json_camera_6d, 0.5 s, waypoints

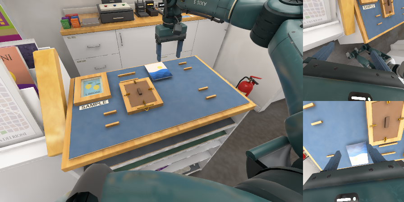R 74 -192 578, 1 70 72, -94 25 -23, 80. L -487 90 268, 45 29 85, 89 -5 -45, 110. Base. Head -20 46. Camera 439, 0 -70 -72
{"right": {"position": [0.074, -0.192, 0.578], "rotation": [0.338, 0.671, -0.660, -0.941, 0.249, -0.229], "gripper": 0.080}, "left": {"position": [-0.487, 0.090, 0.268], "rotation": [0.088, -0.957, 0.277, 0.890, -0.049, -0.453], "gripper": 0.110}, "base": [0.000, 0.000, 0.000], "head": [-0.349, 0.801]}

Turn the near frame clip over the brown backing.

{"done": true}
